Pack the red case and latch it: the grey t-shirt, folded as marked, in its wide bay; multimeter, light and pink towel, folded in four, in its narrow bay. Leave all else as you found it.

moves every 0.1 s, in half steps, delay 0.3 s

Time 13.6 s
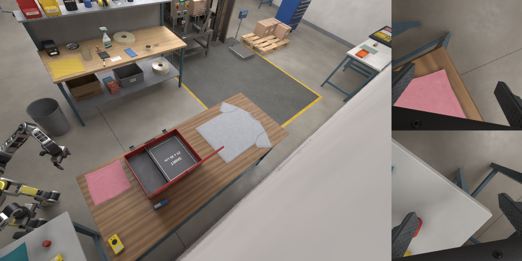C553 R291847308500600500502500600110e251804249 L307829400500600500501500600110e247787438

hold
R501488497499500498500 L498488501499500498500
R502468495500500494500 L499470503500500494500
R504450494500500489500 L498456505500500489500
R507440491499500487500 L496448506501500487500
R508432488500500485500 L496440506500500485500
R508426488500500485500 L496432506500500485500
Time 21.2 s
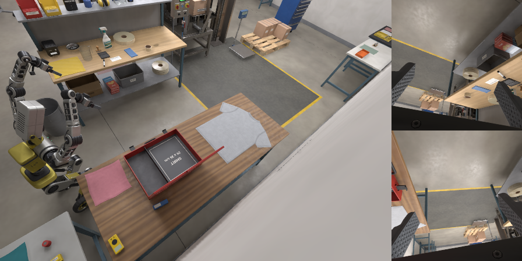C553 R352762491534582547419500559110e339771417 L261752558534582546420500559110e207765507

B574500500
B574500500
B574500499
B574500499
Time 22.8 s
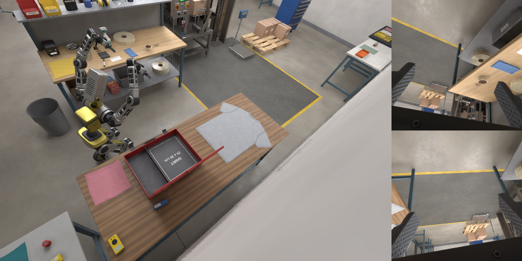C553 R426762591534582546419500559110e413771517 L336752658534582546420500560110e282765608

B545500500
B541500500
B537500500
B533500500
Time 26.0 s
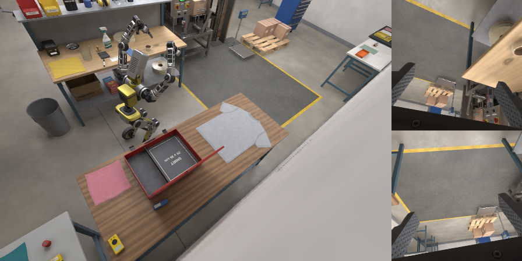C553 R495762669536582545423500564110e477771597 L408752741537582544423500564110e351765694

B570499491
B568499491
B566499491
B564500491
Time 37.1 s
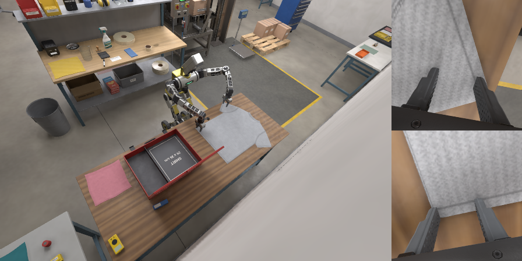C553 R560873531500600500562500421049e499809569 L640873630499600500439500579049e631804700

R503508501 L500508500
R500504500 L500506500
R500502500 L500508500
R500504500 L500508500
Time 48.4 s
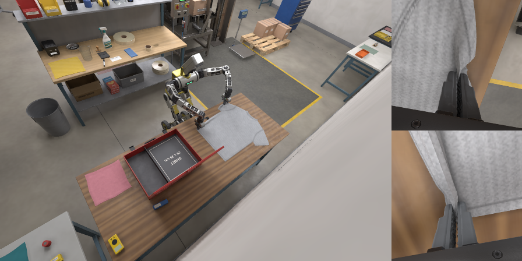C553 R558874535500600501562501421005e496808568 L637872633500600501439499579003e631804703

R472496537 L475490534e504516537
R471496540e455498495 L473490535
R471496540 L473490535
R468498539 L473492535
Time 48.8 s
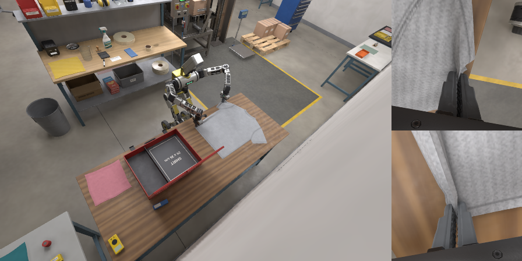C553 R553873542500600500562500421005e488804568 L632870639500600501439500579003e632804710

R472496537 L475492534
R473496535 L476490531
R474496532 L477490529
R476498531 L479492528
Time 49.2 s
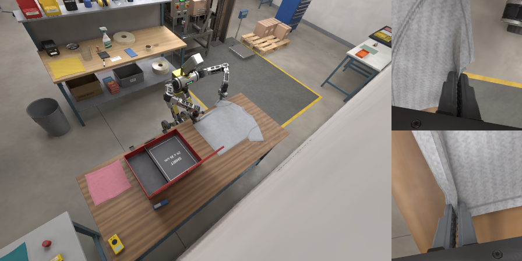C553 R546872551500600500562500421005e478803567 L626868647500600501439500579003e631805717

R478498531 L479492528
R477496529 L479492528
R477496529 L478492526
R475498529 L480492525
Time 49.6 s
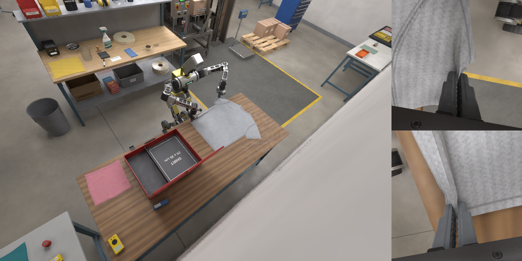C553 R541872558500600500562500421005e471802568 L621866654500600501439499579003e631807724

R477498529 L481494527
R478496531e480490508 L481494527
R478496531 L480492525e494504522
R477498529 L480492525e493502520
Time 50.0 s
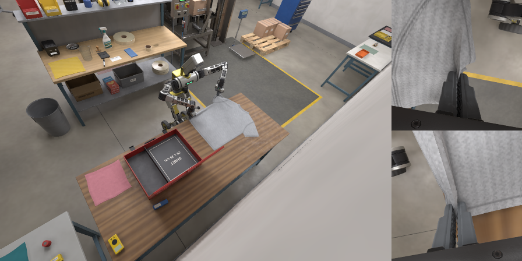C553 R535871565500600500562500421005e466801569 L617864659500600501439499579003e630808729

R477498529 L480494525e494506522
R480498525 L482496525
R489498515 L489496515
R496500506
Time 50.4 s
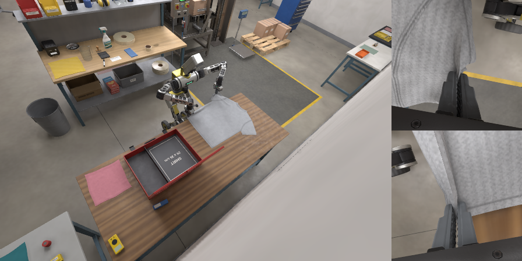C553 R530870571500600500562500421005e461800570 L612862665500600501439499579003e628810734

hold
hold
hold
hold
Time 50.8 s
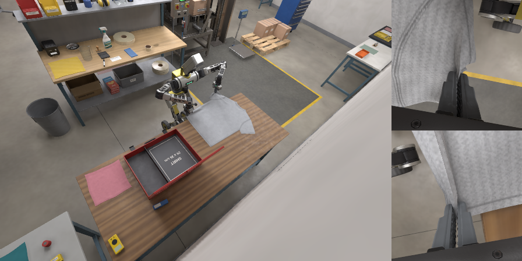C553 R528870574500600500562500421005e458800571 L610861668500600501439499579003e628811737

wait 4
R503496497 L505482491
R505490491 L513462484
R504488490 L518456480
R507486491 L519460477
R509488490 L520462475
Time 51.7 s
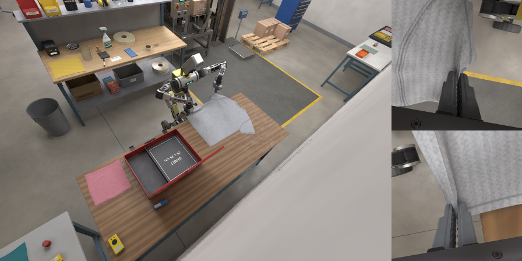C553 R529869574500600500562501421005e458800571 L611859666500600501439499579003e628810736

R508490488 L523466471
R506492489 L523470471
R508492488 L525472471e497474475
R508492488501500502500 L526474468
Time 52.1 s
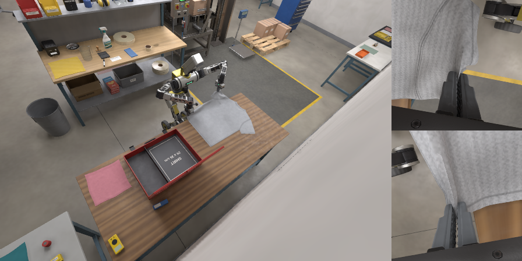C553 R530867571500600500562501421005e459799571 L616850661500600501439499579003e628805732

R508492488503500501500 L527474465503500501500
R508494488503500503500 L530478462503500503500
R508494488506500504500 L533480459504500505500
R510494487507500506500 L535482458507500506500
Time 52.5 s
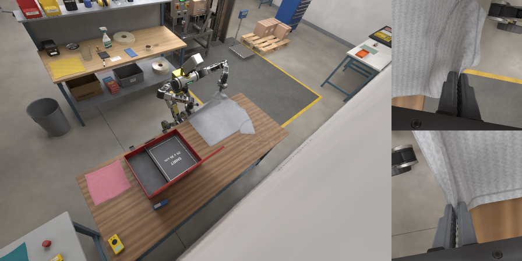C553 R532865569499600501562502421005e461799571 L621844654499600501439499579003e628800726

R510494487509500507500 L534482456509500505500
R509496485509500507500 L535484453509500505500
R509496485509502507500 L534488456509500505500e493486434
L521494472506500504500e494490457
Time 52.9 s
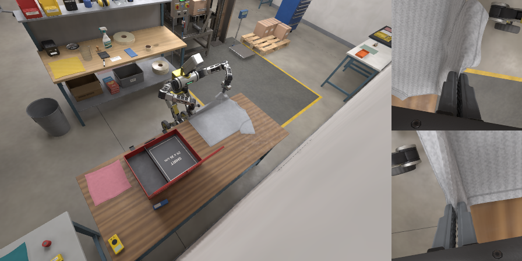C553 R534863566495600506562508422005e465798570 L628839645495600506439492579003e628796715

R502500499501500502500
L500500500
R500500500
hold
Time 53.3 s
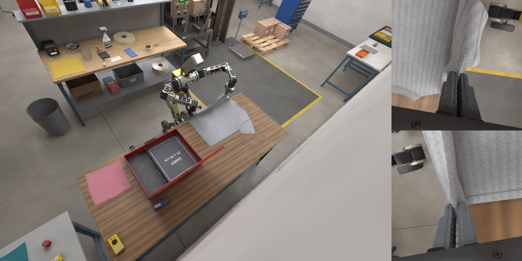C553 R536863564491599511561514422005e470799569 L634837638492599511439486578003e627793702

hold
R498498501 L501500502
R497500503 L498500505 B502500500
R496500506 L494500507 B504500500
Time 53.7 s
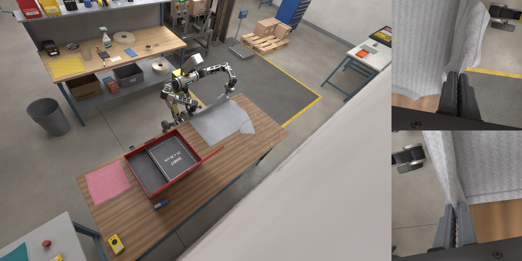C553 R536863564491599511561514422005e470799569 L634837638492599511439486578003e627793702

R494500507 L494500507 B506500500
R491500510 L491500510 B507500500
R488500513 L490498513 B508500500
R487500516 L489500515 B509500500
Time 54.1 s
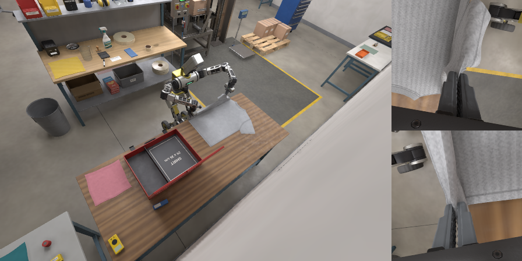C553 R536863564491599511561514422005e470798569 L634837638492599511439486578003e627793702

R487500516 L486500519 B511500500
R485500517 L484500519 B512500500
R482500520 L484500519 B513500500
R481500523 L483500522 B514500500
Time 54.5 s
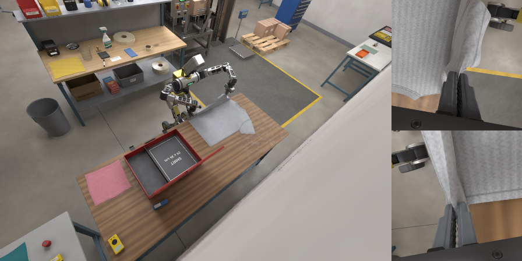C553 R535863564491599511561514422005e469798566 L634837638492599511439486578003e630794702

R481500523e481494507 L481500523 B515500500
R481500523 L479500523 B516500500
R482500525 L480498525 B516500501
R480500525 L480498525e497498525 B516500501
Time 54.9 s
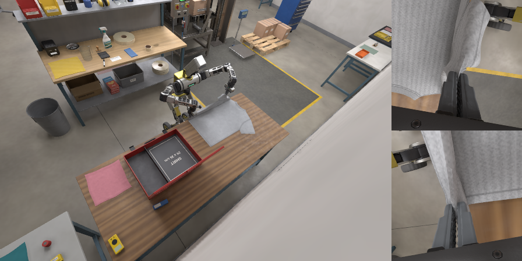C553 R535863564491599511561514422005e469799562 L634837638492599511439487578003e634794703

R480500525 L480500525 B516500500
R479500523 L480500525 B516500500
R479500523 L479500523 B516500500
R480500525 L481500523 B515500500
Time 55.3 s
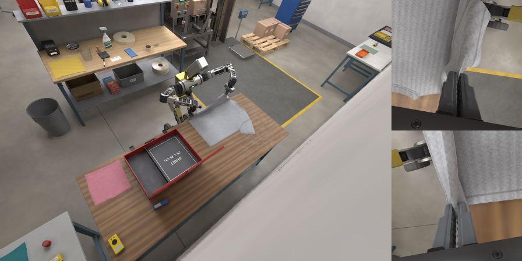C553 R536863564491599511561514422005e469798558 L634837638492599511439486578003e638795703

R481500523 L481500523 B515500500
R483500522 L481500523 B514500500
R484500519 L484500519 B513500500
R484498519 L486500519 B512500500
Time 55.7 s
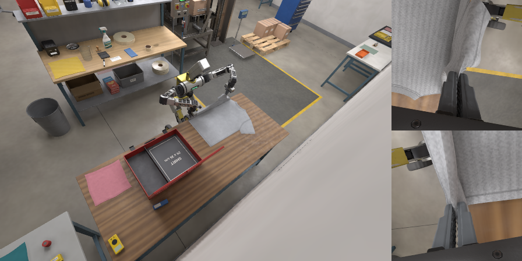C553 R536863564491599511561514422005e469799554 L634837638492599511439486578003e642796703

R485500517 L485500517 B511500500
R487500516 L487500516 B510500500
R490500513 L490498513 B509500500
R491500510 L491498510 B507500500
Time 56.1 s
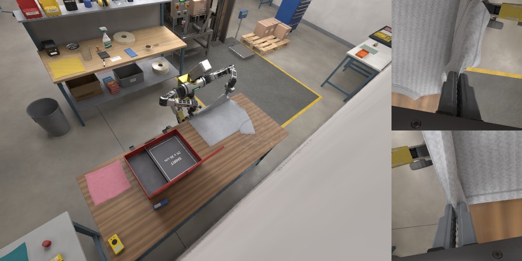C553 R536863564491599511561514422005e469800550 L634837638492599511439486578003e646798702

R492500507 L493500509 B505500500
R494500507 B504500500
L497500503
R500500500
